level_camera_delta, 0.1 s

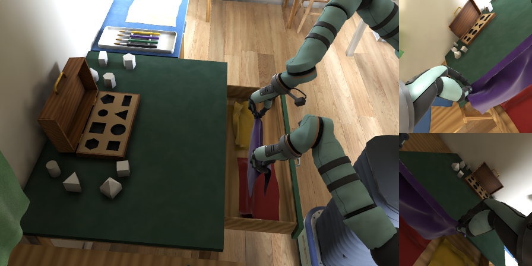R 218 756 726, 4 100 0, -100 4 6, 0, tips 14 30 105, 18 42 106, 3 38 105. L 206 756 521, 3 100 -1, 100 -3 -6, 0, tips 17 -42 100, 18 -50 104, 5 -26 98. Base. Camera 1728, 4 76 65, 100 -5 0

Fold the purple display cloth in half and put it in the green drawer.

R543503497499500495500t506543472i495470481m502486490 L542503498499500495500t502474481i499523488m500501499 B500500500
